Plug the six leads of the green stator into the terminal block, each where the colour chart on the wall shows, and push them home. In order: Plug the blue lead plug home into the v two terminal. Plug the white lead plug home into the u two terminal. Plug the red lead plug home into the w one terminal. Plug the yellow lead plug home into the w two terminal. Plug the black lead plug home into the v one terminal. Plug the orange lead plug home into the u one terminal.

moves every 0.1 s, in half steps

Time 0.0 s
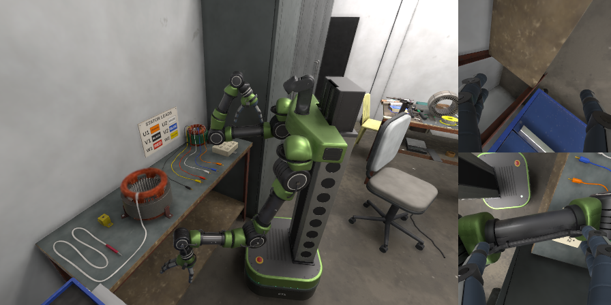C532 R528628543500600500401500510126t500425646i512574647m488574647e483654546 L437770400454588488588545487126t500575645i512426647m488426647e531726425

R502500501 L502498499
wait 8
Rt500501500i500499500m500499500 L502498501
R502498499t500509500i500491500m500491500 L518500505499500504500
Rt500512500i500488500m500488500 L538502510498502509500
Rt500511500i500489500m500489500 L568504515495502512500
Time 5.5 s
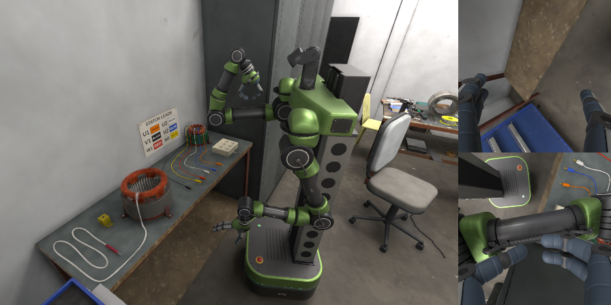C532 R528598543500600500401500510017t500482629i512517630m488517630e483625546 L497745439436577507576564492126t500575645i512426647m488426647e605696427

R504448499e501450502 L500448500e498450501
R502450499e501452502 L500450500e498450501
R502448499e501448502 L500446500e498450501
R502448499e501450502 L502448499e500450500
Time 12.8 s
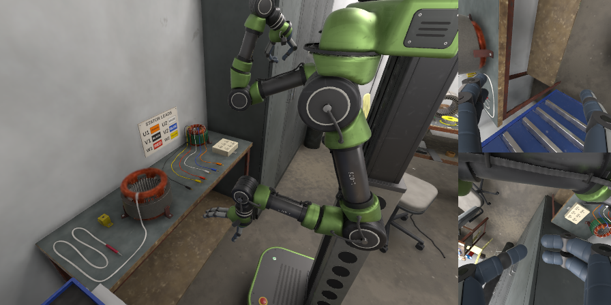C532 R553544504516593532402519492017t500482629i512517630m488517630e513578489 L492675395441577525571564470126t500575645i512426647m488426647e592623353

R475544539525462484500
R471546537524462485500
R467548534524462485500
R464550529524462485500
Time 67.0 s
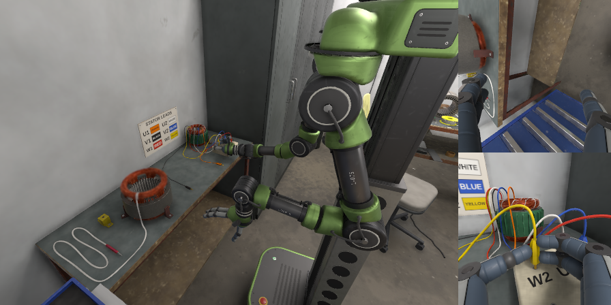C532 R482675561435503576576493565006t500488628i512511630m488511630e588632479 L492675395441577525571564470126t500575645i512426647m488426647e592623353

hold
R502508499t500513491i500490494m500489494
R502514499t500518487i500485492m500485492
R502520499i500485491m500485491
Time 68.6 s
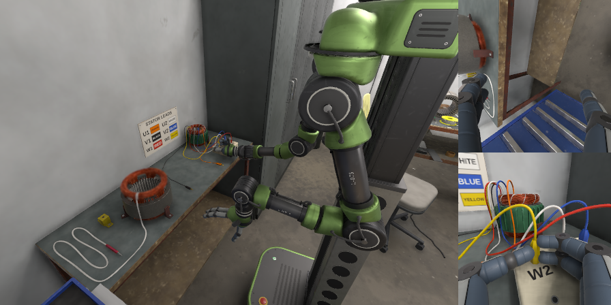C532 R482678561436504576576493564003t500491625i512511630m488511630e587632480 L492676395441577525571564470126t500575645i512426647m488426647e592623353

hold
hold
Rt500511493i500488494m500488494
Rt500504498i500496498m500496498
Rt500499500i500501500m500501500
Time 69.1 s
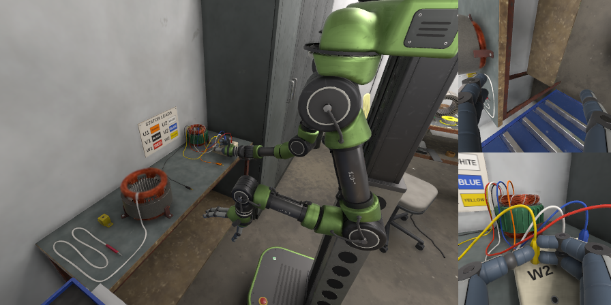C532 R482678561436503576576493564003t500491625i512511630m488511630e587632480 L492675395441577525571564470126t500575645i512426647m488426647e592623353

Rt500498500i500502500m500502500
Rt500497500i500503500m500503500
Rt500497500i500503500m500503500
Rt500497500m500502499
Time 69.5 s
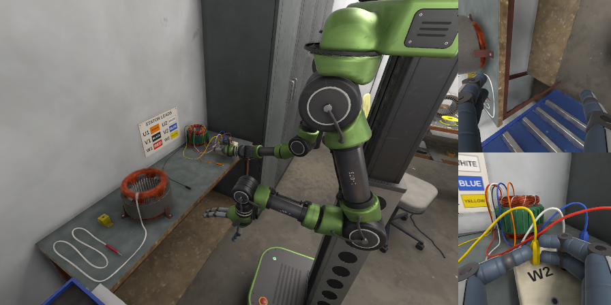C532 R482677561435503576576493564009t500488626i512514630m488514631e587632480 L492675395441577525571564470126t500575645i512426647m488426647e592623353

hold
hold
R505496492498500497500t500499501i500501499m500502500
R508492483494500494500t500498503i500501500m500502501
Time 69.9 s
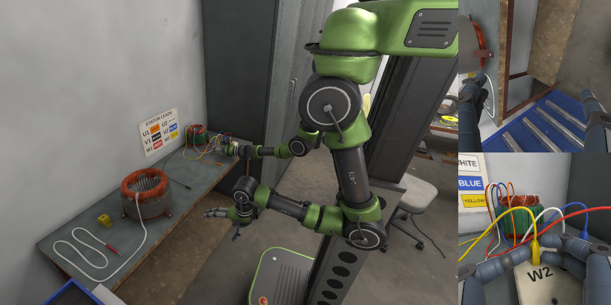C532 R482677561436503576576492565012t500486626i512515630m488515630e588632479 L492675395441577525571564470126t500575645i512426647m488426647e592623353

R507488470488498489500t500497503
R504484457481496481500i500501501
R497480443475496475500t500498501
R491478428472496470500i500501500
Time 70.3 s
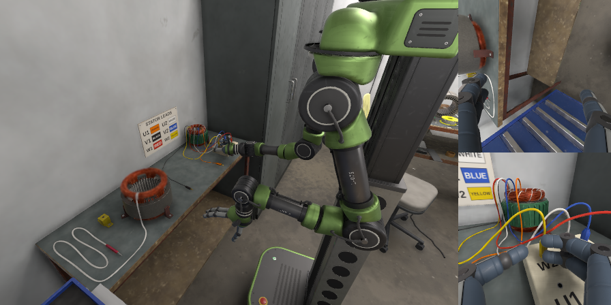C532 R483675554435518574574491567016t500483628i512516631m488517630e594632474 L492675395441577525571564470126t500575645i512426647m488426647e592623353

R484478413469496470500t500499501
R478480403468496468500
R470482394468496468500
R461484388468496468500
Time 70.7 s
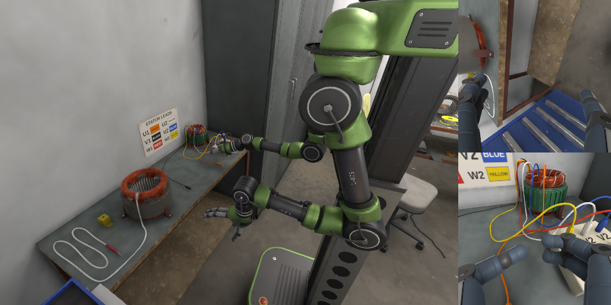C532 R478672537439543566570490571017t500482629i512517631m488517631e599632470 L492675395441577525571564470126t500575645i512426647m488426647e592623353

R457488385468496468500
R455488382468496468500
R452490381468496468500
R450492381467496469500
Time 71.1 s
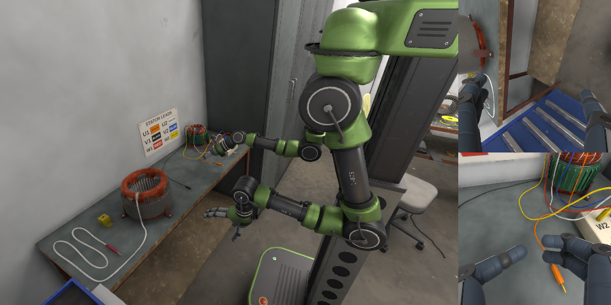C532 R470671516448565554566490575017t500482629i512517630m488517631e593632472 L492675395441577525571564470126t500575645i512426647m488426647e592623353

R446494383467494469500
R445498381467494469500
R446500386468494468500
R446504390468494468500
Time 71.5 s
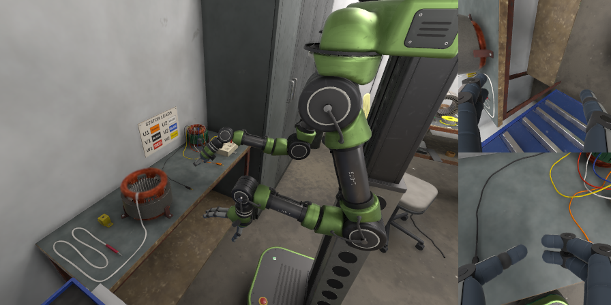C532 R461671495461583539562493578017t500482629i512517630m488517631e579631474 L492675395441577525571564470126t500575645i512426647m488426647e592623353

R447508399468494468500
R449512407467494469500
R453514421466494467500
R459518434467494469500
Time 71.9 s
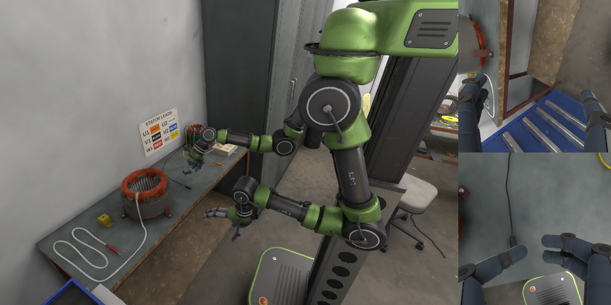C532 R452674477478595520558496581017t500482629i512517630m488517631e561625474 L492676395441577525571564470126t500575645i512426647m488426647e592623353

R467522450469494470500
R473524465471494473500
R483522480476496477500
R490520492483498484500
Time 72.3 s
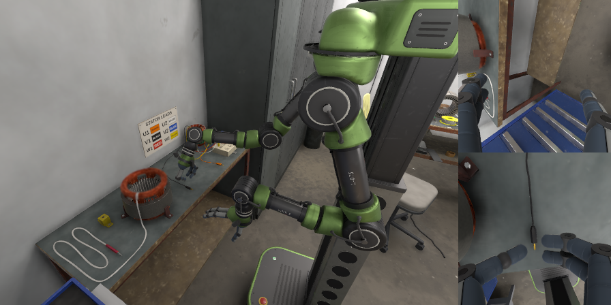C532 R447678470495600503555501584017t500482629i512517630m488517631e546617475 L492676395441577525571564470126t500575645i512426647m488426647e592623353

R496514498490498492500
hold
hold
hold
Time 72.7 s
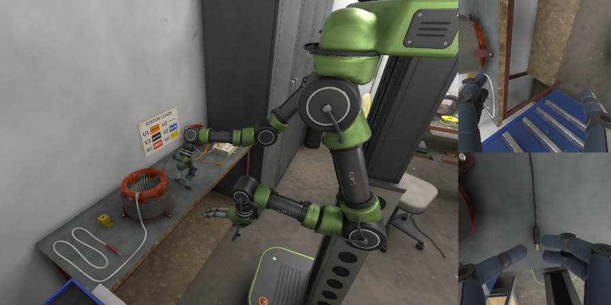C532 R446680469498600498554502584017t500482629i512517630m488517631e542615476 L492675395441577525571564470126t500575645i512426647m488426647e592623353

hold
hold
hold
R504500502
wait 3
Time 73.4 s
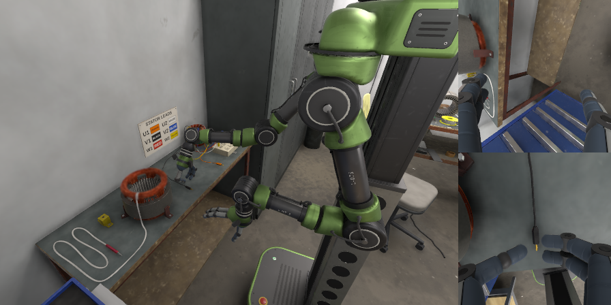C532 R446680469498600498554502584017t500482629i512517630m488517631e542615477 L492675395441577525571564470126t500575645i512426647m488426647e592623353

R503518501
R503540501
R504552500
R503550501
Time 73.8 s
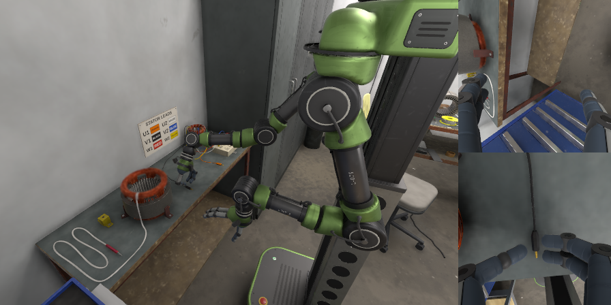C532 R447687469498600498554502584017t500482629i512517630m488517631e541614477 L492676395441577525571564470126t500575645i512426647m488426647e592623353

R503540501
R503530501
R502520499
R502512499498500501500
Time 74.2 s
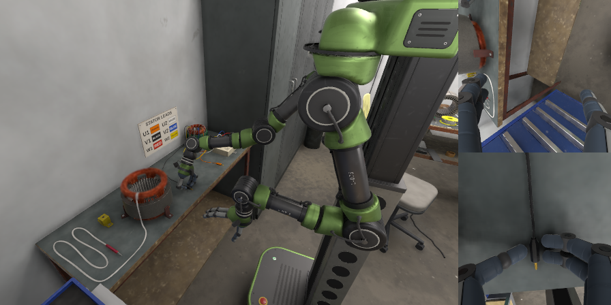C532 R447692469498600498554502584017t500482629i512517630m488517631e540613477 L492675395441577525571564470126t500575645i512426647m488426647e592623353

R502506499
hold
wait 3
Rt500505500i500495500m500495500
hold
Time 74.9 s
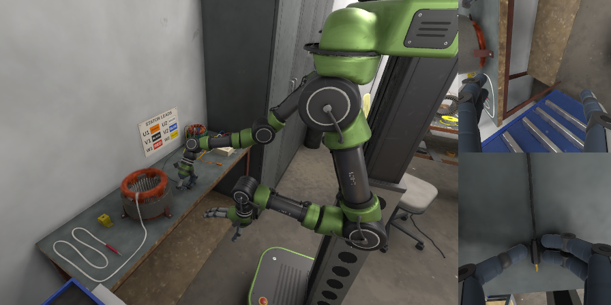C532 R446693469498600497554503584016t500483629i512516630m488516631e540613477 L492676395441577525571564470126t500575645i512426647m488426647e592623353

Ri500495500m500495500
Rt500505500i500495500m500495500
Rt500499500i500495500m500499500
Rt500502499i500499499m500499499
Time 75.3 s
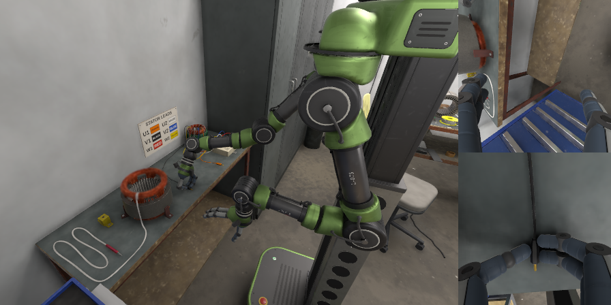C532 R446693469498600497554503584008t500487630i512512631m488512631e540613477 L492675395441577525571564470126t500575645i512426647m488426647e592623353

Rt500505496i500497497m500496497
Rt500509495i500495496m500494496
Rm500493496
Ri500494497
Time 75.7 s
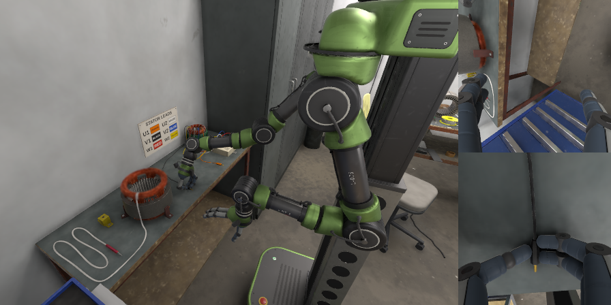C532 R447693469498600498554503584006t500488628i512511630m488511630e540613477 L492676395441577525571564470126t500575645i512426647m488426647e592623353

hold
hold
R504486502
R506472506
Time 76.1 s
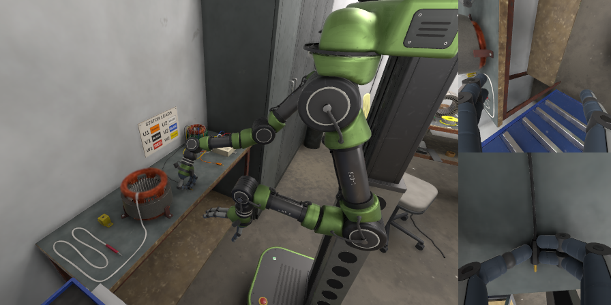C532 R447692469498600498554503584006t500488628i512511630m488511630e540613477 L492675395441577525571564470126t500575645i512426647m488426647e592623353

R510460513509502506500
R515454521517504516500
R527450533524504523500
R538446547528506530500
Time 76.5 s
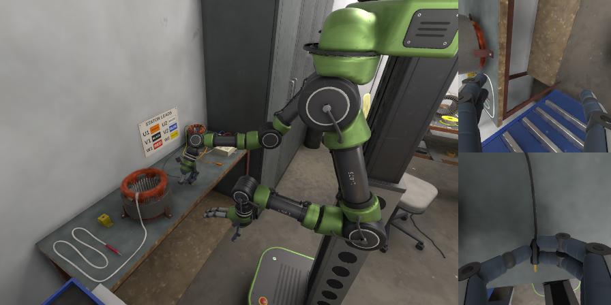C532 R449685473491599506555501583006t500488628i512511630m488511630e549619476 L492676395441577525571564470126t500575645i512426647m488426647e592623353

R548448562531506530500
R554450575532506532500
R558454586532506532500
R564460592532506532500
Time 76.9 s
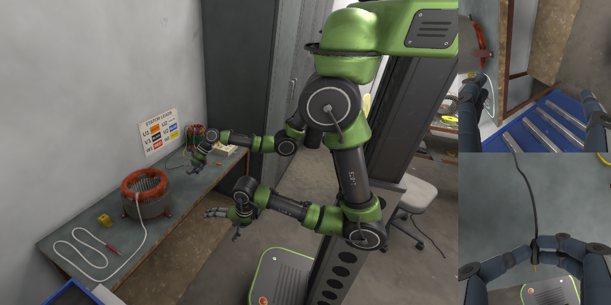C532 R457676486472593524559497581006t500488628i512511630m488511630e568628475 L492675395441577525571564470126t500575645i512426647m488426647e592623353

R568464599531506530500
R569468603531504530500
R570472605531504530500
R568478606531506528500
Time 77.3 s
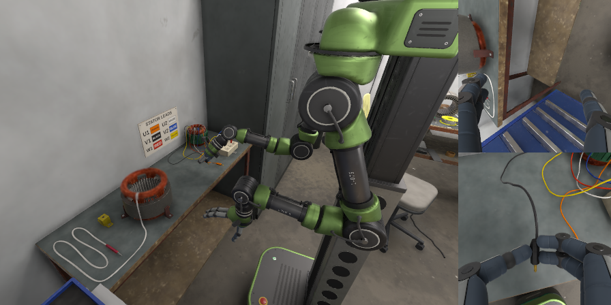C532 R468670504456580541562494578006t500488628i512511630m488511630e587632474 L492675395441577525571564470126t500575645i512426647m488426647e592623353

R569482608530506529500
R569484608530506529500
R569488608530506529500
R567490609531506530500
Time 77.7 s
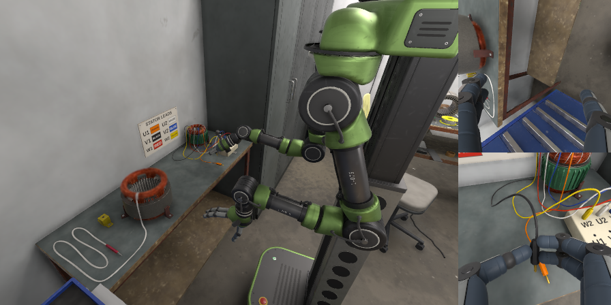C532 R480667524445563555566492575006t500488628i512511630m488511630e600632470 L492675395441577525571564470126t500575645i512426647m488426647e592623353

R565496608532506529500
R562500608533506531500
R557504603533506531500
R551508598532506532500
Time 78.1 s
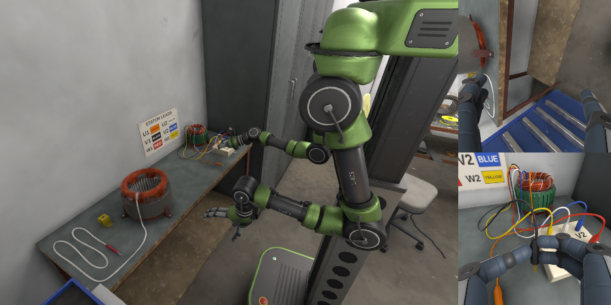C532 R490666543437540567570491571006t500488628i512511630m488511630e604632465 L492675395441577525571564470126t500575645i512426647m488426647e592623353

R543512589532506532500
R535514579532506532500
R526516564530506529500
R516516549527506525500
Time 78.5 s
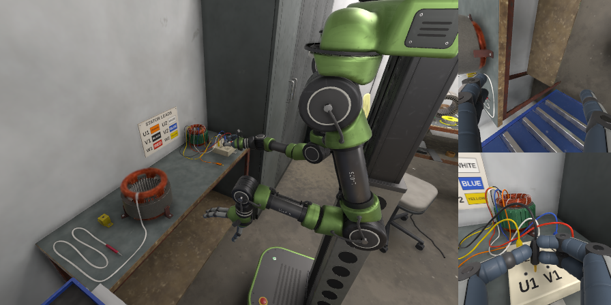C532 R496668557434518573573492568006t500488628i512511630m488511630e600632467 L492675395441577525571564470126t500575645i512426647m488426647e592623353

R508516535520506518500
R501516525
R500510514505502504500
hold
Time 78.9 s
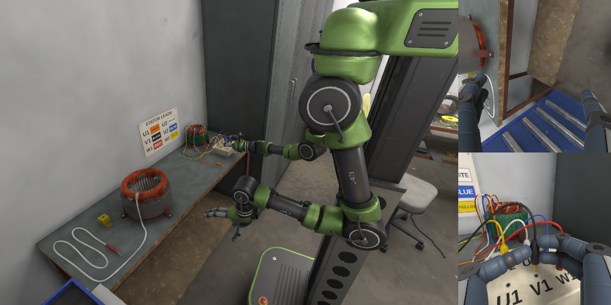C532 R497671564435503576576493565006t500488628i512511630m488511630e597632472 L492675395441577525571564470126t500575645i512426647m488426647e592623353

hold
R502498499
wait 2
R502504499
R502510499501500502500
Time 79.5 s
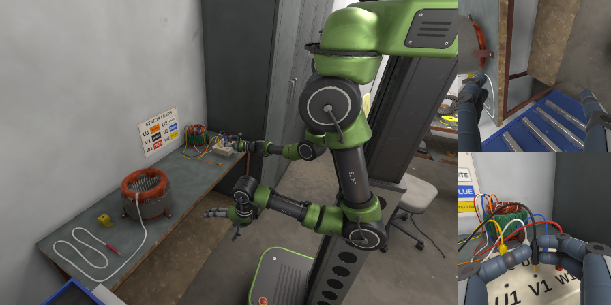C532 R497671564435503576576492565006t500488628i512511630m488511630e596632472 L492675395441577525571564470126t500575645i512426647m488426647e592623353

R502514499
R502512499
R502514499
R502512499
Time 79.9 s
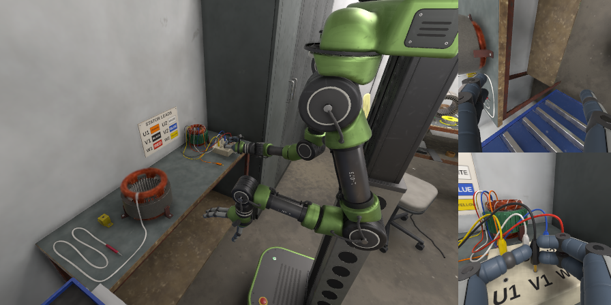C532 R497674564435502576576493565006t500488628i512511630m488511630e595632473 L492675395441577525571564470126t500575645i512426647m488426647e592623353

R502510499
hold
hold
hold
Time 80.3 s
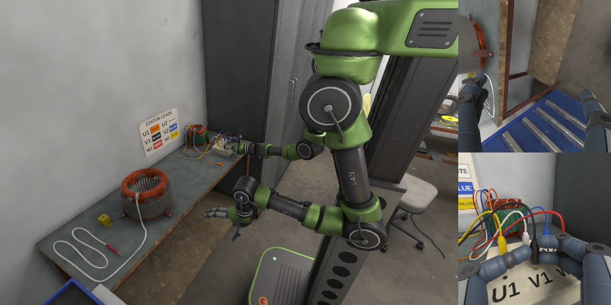C532 R497675564435502576576493565006t500488628i512511630m488511630e595632473 L492675395441577525571564470126t500575645i512426647m488426647e592623353

R502510499t500512493i500489494m500489495
R502516499t500517488i500485491m500485492
R502522499
R502522499t500517488i500485491m500485491
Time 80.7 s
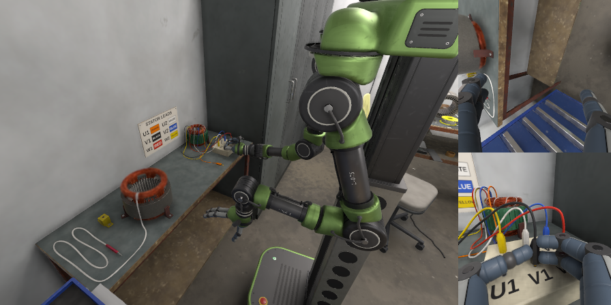C532 R497676564435502576576493565004t500489627i512511630m488511630e594632474 L492675395441577525571564470126t500575645i512426647m488426647e592623353

R502524499
R502528499i500484490
Rt500517487i500485491
hold
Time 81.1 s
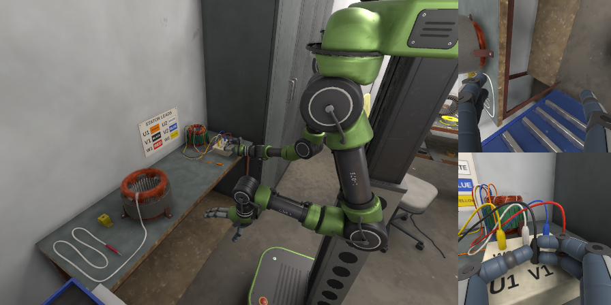C532 R497678564435501576576493565004t500490627i512511630m488511630e593632475 L493675395441577525571564471126t500575645i512426647m488426647e592623353

hold
R502510499
R502502499
R500498500
R500496500
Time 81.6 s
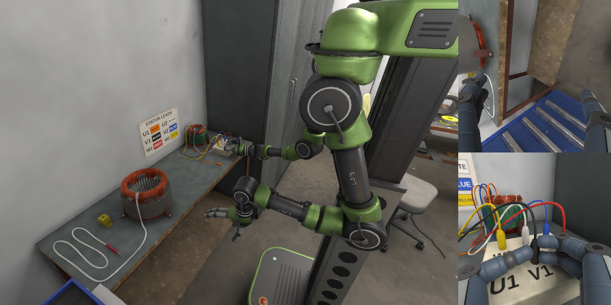C532 R498678564435502576576493565004t500490627i512511630m488511630e594632475 L492675395441577525571564470126t500575645i512426647m488426647e592623353

R500494500
hold
hold
R500496500
hold
R502498499
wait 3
Rt500517488
Rt500513491i500489493m500488493
Rt500503498i500497498m500497498
Rt500494502i500505500m500505500
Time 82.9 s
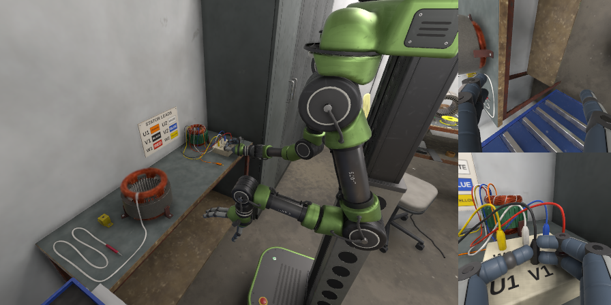C532 R498678564435502576576493565005t500489627i512511630m488511630e594632474 L492675395441577525571564470126t500575645i512426647m488426647e592623353

Rt500492503i500506501m500506501
Rt500492503i500507501m500507501
Rt500495502i500504501m500504501
Rt500499500
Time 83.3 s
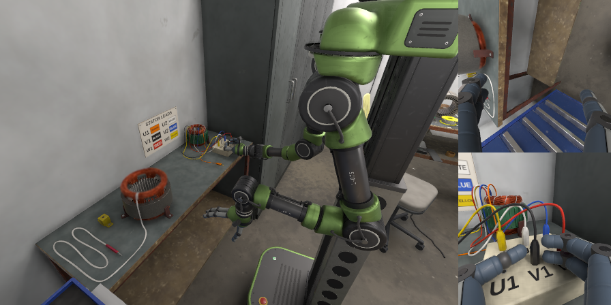C532 R498677564435502576576493565018t500482630i512517630m488517631e594632474 L492675395441577525571564470126t500575645i512426647m488426647e592623353

Ri500499500
R503496493498500497500i500499500m500499500
R507492489497498495500
R509486480490496487500
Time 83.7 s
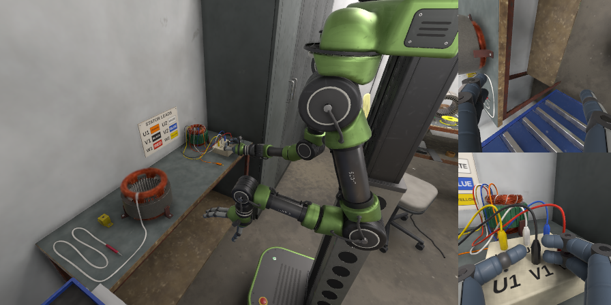C532 R498677563435505576575492565018t500481629i512517630m488517631e595632473 L492675395441577525571564470126t500575645i512426647m488426647e592623353

R512484474486494481500
R509480469479494473500
R506480461476492468500
R503480456473492467500
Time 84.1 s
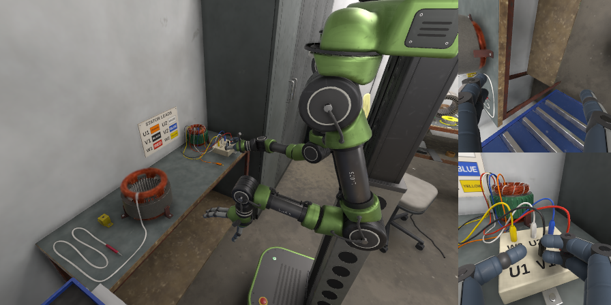C532 R499674557434525571571489570018t500481629i512517630m488517631e600632467 L492675395441577525571564470126t500575645i512426647m488426647e592623353

R498482452472492466500
R494484449471490464500
R489484448471490464500
R486486447471490464500
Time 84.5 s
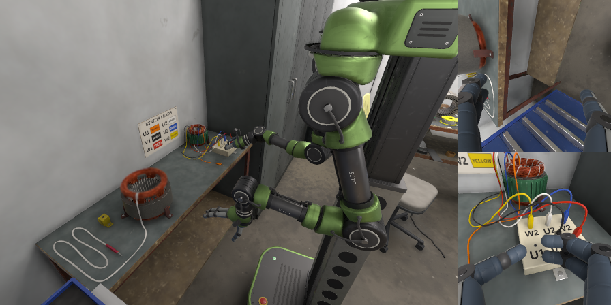C532 R498672547438550560563487576018t500481629i512517630m488517631e603632465 L492675395441577525571564470126t500575645i512426647m488426647e592623353

R483488447471492464500
R481490446471492464500
R478490445471492464500
R476494446471490464500
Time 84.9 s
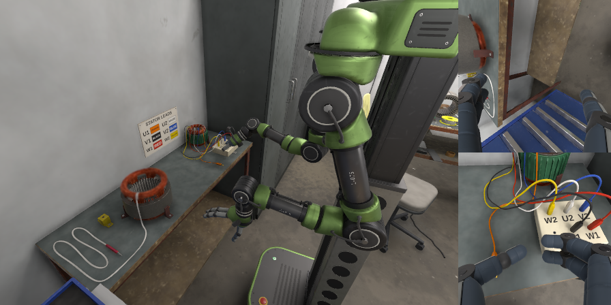C532 R494671537449572547556487582018t500481629i512517630m488517631e599632469 L492675395441577525571564470126t500575645i512426647m488426647e592623353

R476496449471490464500
R473500453472490466500
R473502456472490466500
R473506460471490464500
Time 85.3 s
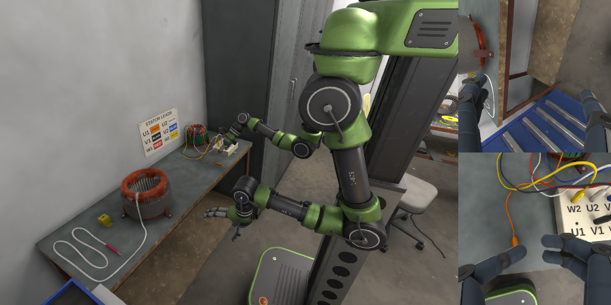C532 R490671529464588530549490587018t500481629i512517630m488517631e590632476 L492675395441577525571564470126t500575645i512426647m488426647e592623353

R475510464469490465500
R477514470469490465500
R477518474471490464500
R480522482472490466500
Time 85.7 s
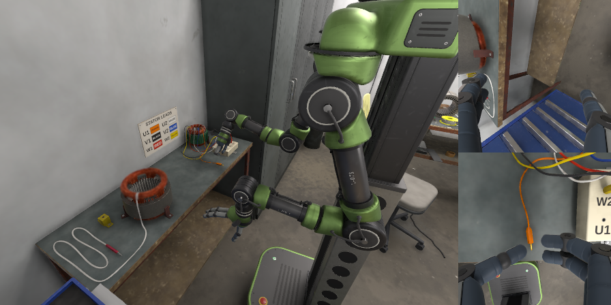C532 R486675523483598511542497591018t500481629i512517630m488517631e576629485 L492675395441577525571564470126t500575645i512426647m488426647e592623353

R483524487474492469500
R490524495480494475500
R494522499486494481500
R497514499491496489500
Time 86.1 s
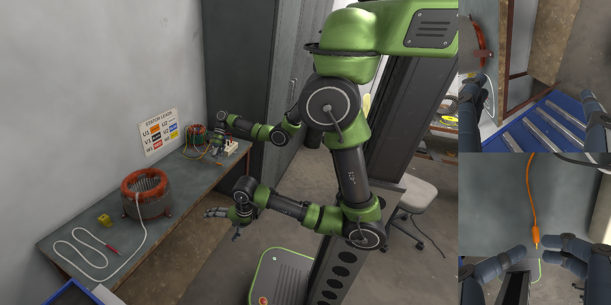C532 R484679522498600499538502593018t500481629i512517630m488517631e565624491 L492675395441577525571564470126t500575645i512426647m488426647e592623353

hold
R500500500
hold
hold
R501520502
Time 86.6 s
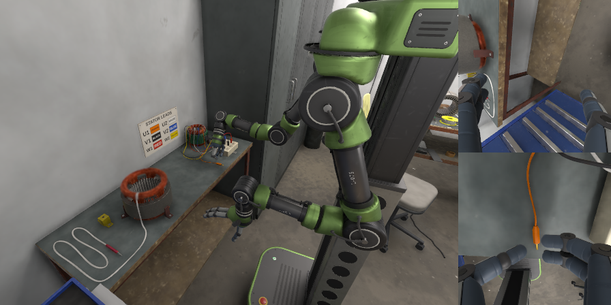C532 R484680522499600498537502593018t500481629i512517630m488517631e564624493 L492675395441577525571564470126t500575645i512426647m488426647e592623353

R501542502
R501554502
R501550502
R500540500
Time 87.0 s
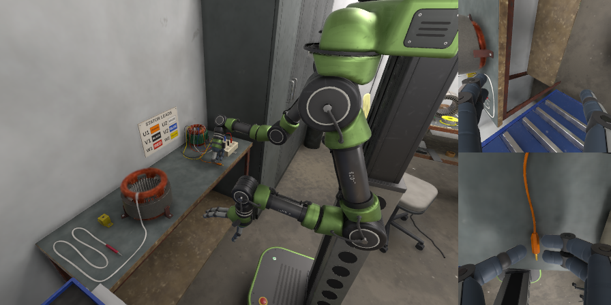C532 R484687522499600498537503593018t500481629i512517630m488517631e563623493 L492675395441577525571564470126t500575645i512426647m488426647e592623353

R502530499
R502520499
R502514499
hold
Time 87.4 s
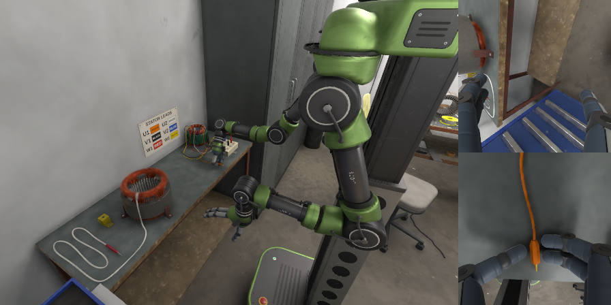C532 R484693522499600498538502593018t500481629i512517630m488517631e562623494 L492675395441577525571564470126t500575645i512426647m488426647e592623353

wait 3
R504500500t500500501
hold
hold
R503502498
Rt500505500i500495500m500495500
hold
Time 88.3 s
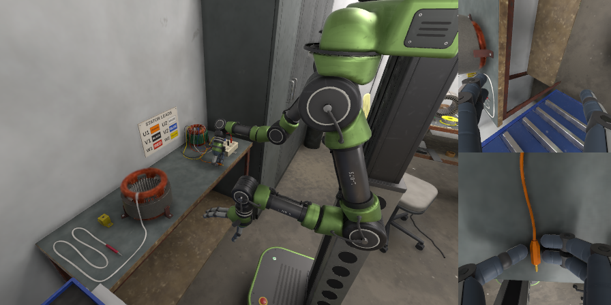C532 R484693522499600498538503593014t500484629i512515631m488515631e562623493 L492675395441577525571564470126t500575645i512426647m488426647e592623353

Rt500505500i500495500m500495500
Rt500505500i500495500m500495500
Rt500500501i500495500m500499500
Rt500501499i500499499m500498499
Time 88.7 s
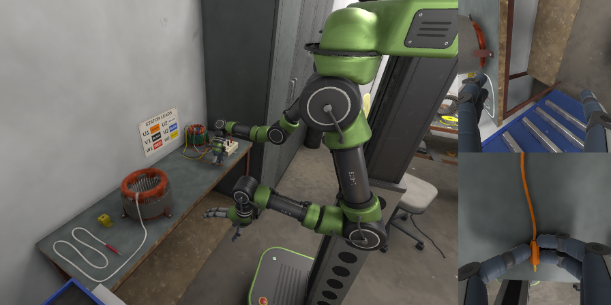C532 R484693522499600498538503593008t500487629i512511631m488512631e562623493 L492675395441577525571564470126t500575645i512426647m488426647e592623353

Rt500504497i500497497m500496497
Rt500508495i500495496m500493496
Rt500509495i500494497m500493496
Ri500494497
